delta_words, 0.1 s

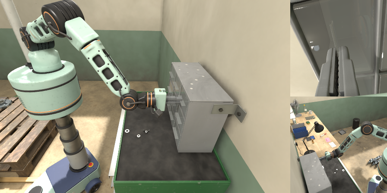R 172 338 494, 100 0 1, 0 100 0, 2. Camera 589, 1 55 84, 100 -2 0

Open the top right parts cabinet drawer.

R left 13 down 1 away 1 tipaway 0 close 2
